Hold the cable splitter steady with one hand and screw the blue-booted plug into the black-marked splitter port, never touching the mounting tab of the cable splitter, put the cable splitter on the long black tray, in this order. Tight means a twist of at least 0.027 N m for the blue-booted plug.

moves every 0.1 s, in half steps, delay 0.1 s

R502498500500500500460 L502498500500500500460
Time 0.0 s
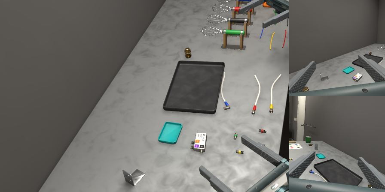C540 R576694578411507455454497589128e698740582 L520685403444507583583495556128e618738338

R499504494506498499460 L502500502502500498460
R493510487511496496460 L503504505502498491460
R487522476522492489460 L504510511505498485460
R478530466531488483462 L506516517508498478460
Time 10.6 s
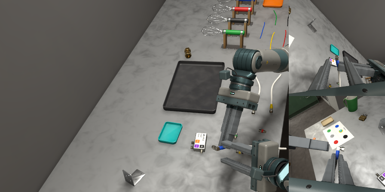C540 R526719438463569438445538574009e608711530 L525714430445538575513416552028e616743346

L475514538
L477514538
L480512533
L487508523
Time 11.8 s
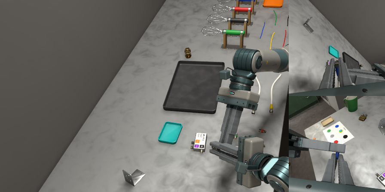C540 R526719438463569437445538574009e608711530 L518718439445537575514416552011e611746353

hold
hold
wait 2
R504498499500500500515
hold
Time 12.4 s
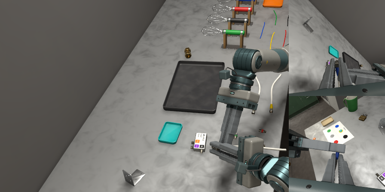C540 R526719438463569437445538574009e608711530 L518718439445537575514416552011e611746353

hold
hold
R506490507
R510474518
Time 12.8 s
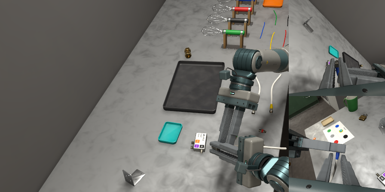C540 R526719438463569437445538574024e608711530 L518718439445537575514416552011e611746353

R515454532
R520436545
R519450561501494504500
R514488577504482511500
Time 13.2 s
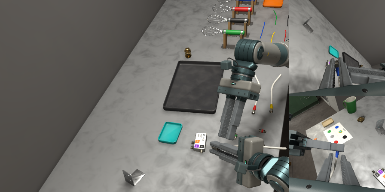C540 R528712443463569438445538574024e608709534 L518718439445537575514416552011e611746353

R503528591508470517500e523510562
R491546594510462520500e524510556
R480546590510458520500
R471540584509458523500
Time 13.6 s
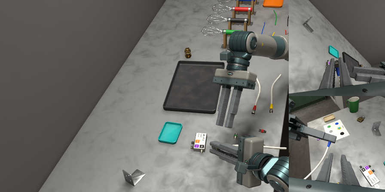C540 R528716458467569435430529566024e611709544 L518718440445537575514416552011e611746353

R464538579509458523500
R456542573507460523500
R453552569507460523500
R450566562507460525500
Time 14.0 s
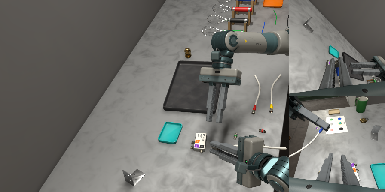C540 R522723470475568431414517548024e612707549 L518718439445537575514416552011e611746353

R454574553505462523540
R464576542505468522540
R476566530503476516540
R484550520502486512516
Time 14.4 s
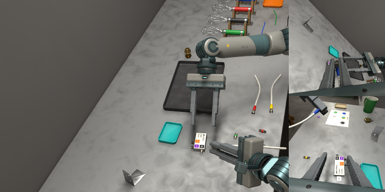C540 R514735479482567428404505529068e609704546 L518718439445537575514416552011e611746353

R492532512502492508500
R497516507
hold
hold
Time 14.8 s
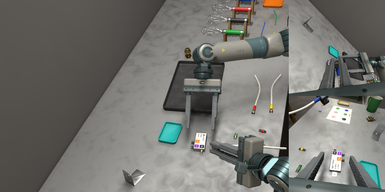C540 R512741481483567428403500524075e608703544 L518718439445537575514416552011e611746353

hold
hold
R501520494502500500491
R499542488
R499556486502498502500
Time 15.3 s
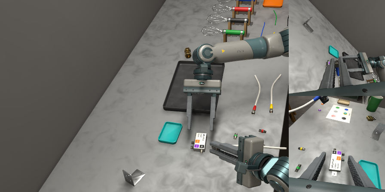C540 R512743480483567428403500524066e608703544 L518718440445537575514416552011e611746353

R500554492
R502542498
R504530501
hold
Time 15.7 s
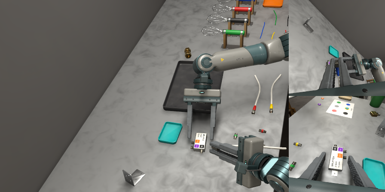C540 R511751479483568428403500523066e608705540 L518718439445537575514416552011e611746353

R502506502
hold
hold
hold
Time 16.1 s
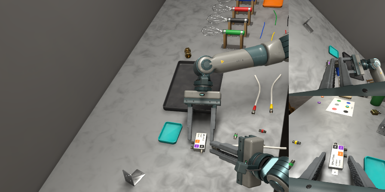C540 R511753479483568428403500523066e608706539 L518718439445537575514416552011e611746353

hold
hold
R504496501
R504494501
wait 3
R504498501500500500460
R504498501500500500460
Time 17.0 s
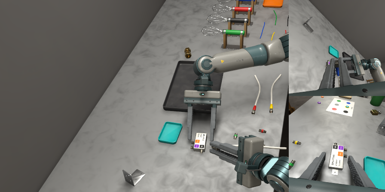C540 R512753479483568428403500523066e608706539 L518718439445537575514416552011e611746353

R504498501500500500460
R502498500500500500490
R502496500500500500490 L504496501
R502486500500500500490 L505484503498504502500
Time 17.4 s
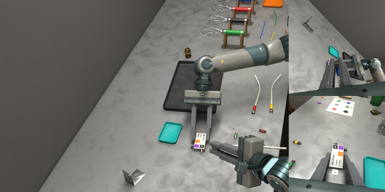C540 R512753479483568428403500523039e608706539 L518718439445537575514416552011e611746353

R504470501 L507470505497508505500
R506446501498500498500 L511450506494514509500
R510424500495498497500e491478506 L516432509492520512500
R518408498490494492500 L523414512489528517500
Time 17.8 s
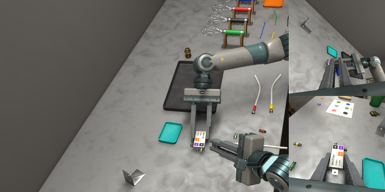C540 R512749479483568429403500523039e608705541 L518714440447537576518417552011e608744352

R528400496483490487500 L527402513486534519500
R536400498480486482500 L530400514484538522500
R541404501477484480500 L532404514487540523500
R542410505477484480500 L534412515489540525500
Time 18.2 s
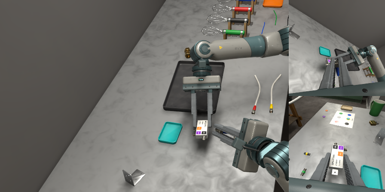C540 R515734479490563423402508519039e606700542 L522700442457538582535423554011e597733345

R544414505477484480500 L536420515489540527500
R548418504477484480500 L536432517491540526500
R551420501477484480500 L534444517491540526500
R554422497479484480500 L535458519493540526500
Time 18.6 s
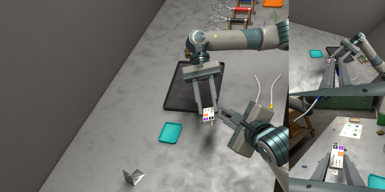C540 R521720479504553416402520508039e604694542 L527687444470538587557434548011e587722341

R555420488479484480500 L534470524496538528500
R554418476479482480500 L534486527498538527500
R552418466479482480500 L533500530498538527500
R545424462482484483500 L529512529499534525500
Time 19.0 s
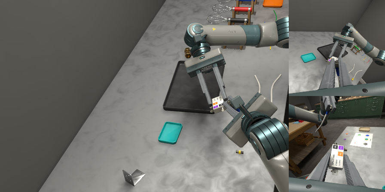C540 R529708478517542411405532497039e603692542 L532682448484538591576445536011e581718343

R536434460485488485500 L522516526500528520500
R524448466489490488500e484472475 L519520521501522514500
R511460473492492491500 L514518517500516510500
R500474482495496495500 L509516512500510508500
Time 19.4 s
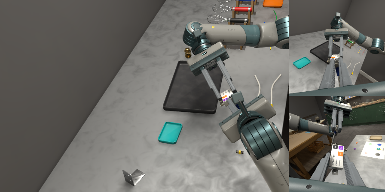C540 R535697471528532409409540486039e601690538 L536684452496537593587456521011e579720347

R496482489495498497500 L508510509
L505506505
R502494498
hold
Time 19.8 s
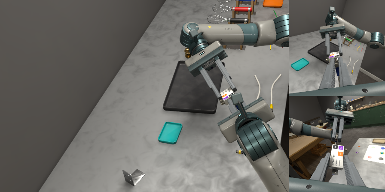C540 R534693469531528409411542483039e599685535 L536687454499537593589459517011e580722348

L504498501500502500500
hold
hold
hold
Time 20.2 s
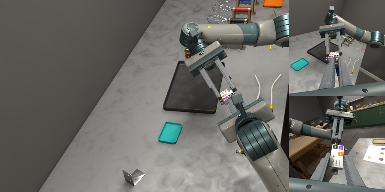C540 R534693469530528409411542483039e599685535 L537687454500537593589459517011e580722349

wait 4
L501500506498500500500
L501502512
L501502514
L503502514
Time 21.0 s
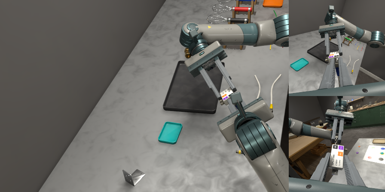C540 R534693468530528409411542483039e599685535 L536687455500537593590459517011e579722349

L502502512
L502502512
L502502512
L504502511
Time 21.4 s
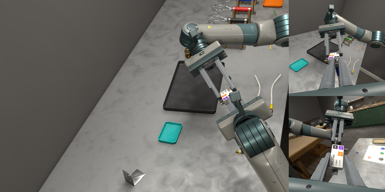C540 R534694469530528409411542483039e599685535 L536688456500538593590459517011e578722350

L504500507
hold
hold
L503500503499516543500e497512517
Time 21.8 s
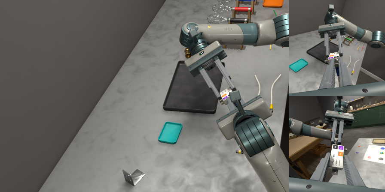C540 R534694469530528409411542483039e599685535 L536688457500537593590459517011e578722351

L503500503500534586500
L503498503499548621500
L503498503499552631500
L503498503498554635500
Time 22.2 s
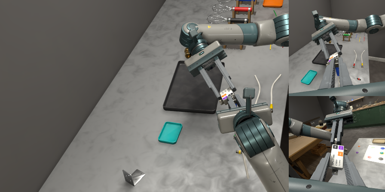C540 R534694469530528409411542483039e599685535 L536688457500537593600503499011e578724353

L503498503498554637500e498518529
L503498503499554639500
L503498503501554639500
L503498503500556637500
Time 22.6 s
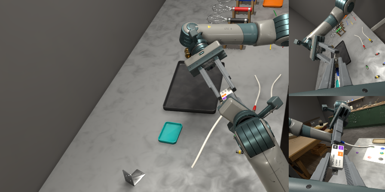C540 R534694469530528409411542483039e599684535 L536688457500537593565570472011e578727357

L503498503499552631500e495514526
L502496500500538594500
L503496497499520553500
L501494496
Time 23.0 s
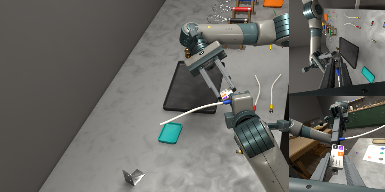C540 R534694469530528409411542483039e599685535 L536688457500537593501593463011e578729360

hold
hold
L502496500
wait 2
L502498502502500502510
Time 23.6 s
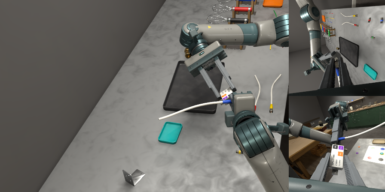C540 R534693468530528409411542483039e599685535 L536688457500537593495593463011e577728360

L503498503501496494508
L503500505501482459500
L503498505501466416500
L503498503500454384500
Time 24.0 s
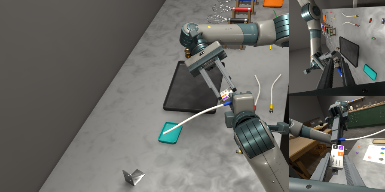C540 R534694469531528409411542483039e599685535 L536688457500537593502593463019e578729360

L504498501501448369500e501490484
L504498501500446365500
L504498501500444365500
L502496502500444365500
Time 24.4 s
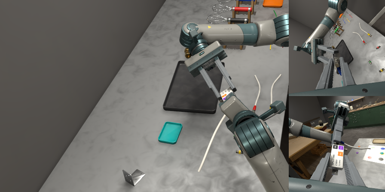C540 R534694469530528409411542483039e599685535 L536688457500537593569567473019e578727357

L502498502500444365500e501486484
L502498502502446365500
L504498501502446365500
L504498499500446365500
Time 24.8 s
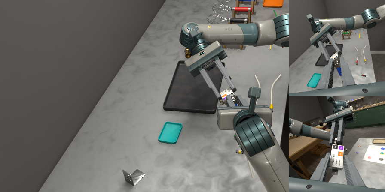C540 R534693469530528409411542483039e599685535 L536688457500538593600498501019e578724353

L504498499500444365500
L504498501500444365500e499480478
L504498501500444365500
L504498501500446365500
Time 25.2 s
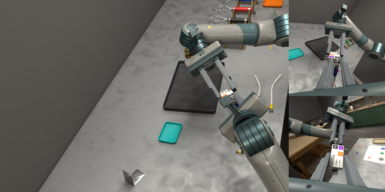C540 R534694468531528409411542483039e599685535 L536688457500538593566430529019e578720348

L502498502500446363500
L502498502502446363500e499476478
L504496499500444363500
L504496499500444365500
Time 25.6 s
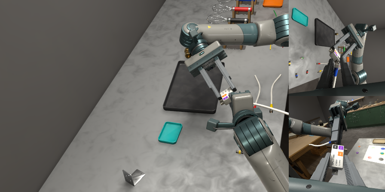C540 R534693469531528409411542483039e599685535 L536688457501538593488408538019e578716344

L504496499499448371500e499472478
L504498501501462408500
L502498502
L502498502500492482500
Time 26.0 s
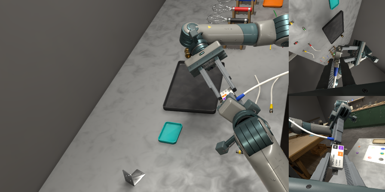C540 R534693468530528409411542483039e599685535 L536688457501538593422442524019e579712340

hold
hold
L504496501500500500481
hold
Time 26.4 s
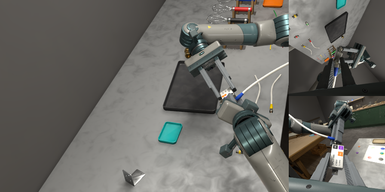C540 R534694469530528409411542483039e599685535 L536688457500537593417449521019e579711339

hold
L502498502
L502498502500504508500
L502498502499518543500
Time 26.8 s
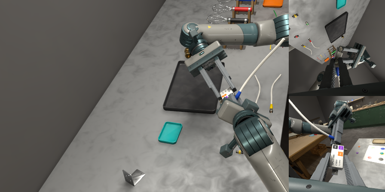C540 R534693469530528409411542483039e599685535 L536688457500538593417449521011e579711339

L502498502500534586500
L502498502500546616500
L502498500501552631500e497534533
L502498500500554635500
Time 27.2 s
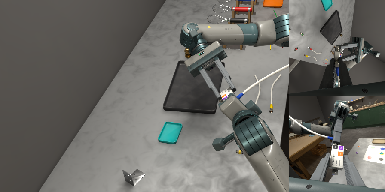C540 R534693469530528409411542483039e599685535 L536688457500538593445423532011e579713342

L502496502500554635500
L502496502500554637500
L502496502500554637500e497528533
L502498502500554637500
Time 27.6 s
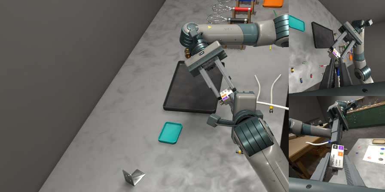C540 R534693469530528409411542483039e599685535 L536688457500538593524410537011e578718346

L502498502500554637500
L502496502500554637500
L502496500500554637500e498522529
L502496502500554637500
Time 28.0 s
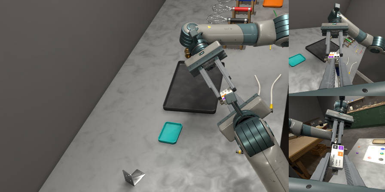C540 R534693469530528409411542483039e599685535 L536689457500538593588456518011e578722351

L502496502500554637500
L502496502500554637500
L502496502500554637500e498518529
L502496502500554635500
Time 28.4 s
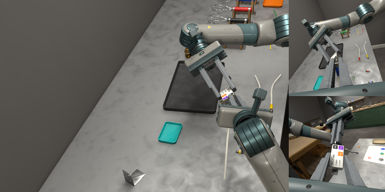C540 R534693469530528409411542483039e599685535 L536689457500537593594531488011e578725355

L502496502500554635500
L504496501500554637500
L504496501501552631500e497514525
L504496501500538594500
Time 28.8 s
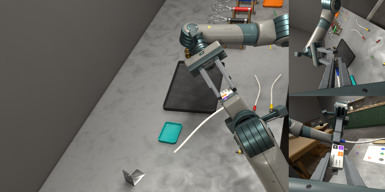C540 R534693469531528409411542483039e599685535 L536688457500537593539586466011e578728358

L502496502501520551510
L502496502500508518508
hold
hold
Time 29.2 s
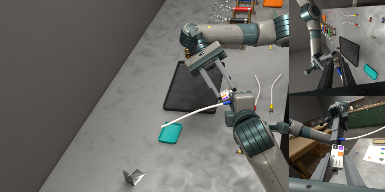C540 R534694469530528409411542483039e599685535 L536688457500537593495593463019e577729360

L504500501501496494500
L504498501501482457500
L504498501501466416500
L502498502500454384500e499490486
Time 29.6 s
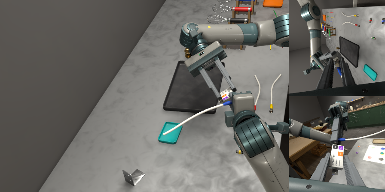C540 R534694469530528409411542483039e599685535 L536688457500537593501593463019e578729360

L502498502501448371500
L502498502500446365500
L504498501500446365500
L504496499500444365500e500486482
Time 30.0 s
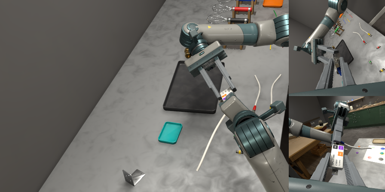C540 R534694469530528409411542483039e599685535 L536689457500537593569568473019e578727357

L504498499500444365500
L502498502500444365500
L502498502502446365500
L502498502502446365500
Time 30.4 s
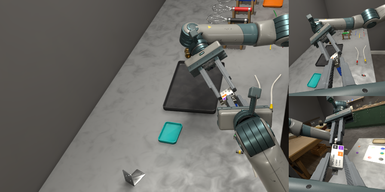C540 R534694469530528409411542483039e599685535 L536688457499538593600498501019e578724353

L504498499500444365500e500482480
L504498501500444363500
L504498501500444363500
L504498501500446363500
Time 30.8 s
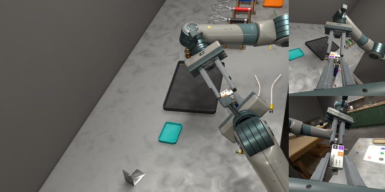C540 R534694468531528409411542483039e599685535 L536689457500538593566430529019e578721349

L504498501500446365500
L504496499500446365500e501476475
L504496499500444365500
L502496502500444365500
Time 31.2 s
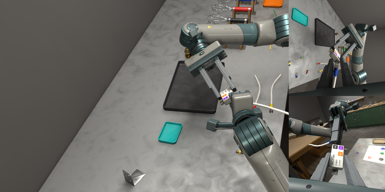C540 R534693469531528409411542483039e599685535 L536689457501538592488408538019e578717345

L502498502499448371500
L502496502501462408500
L504498499501478449500e501494496
L504498499500492482500
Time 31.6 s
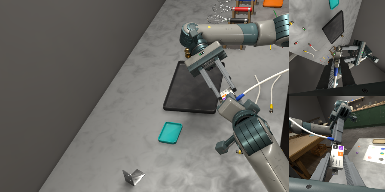C540 R534693469530528409411542483039e599685535 L536688457501538593422442524019e579712340

hold
hold
L502496502
hold
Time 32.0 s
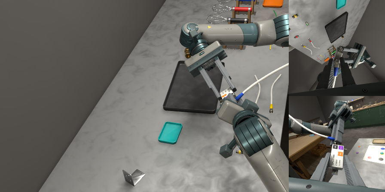C540 R534693469530528409411542483039e599685535 L536689457501538593417449521019e579712340

L502496502500500500481
hold
hold
hold
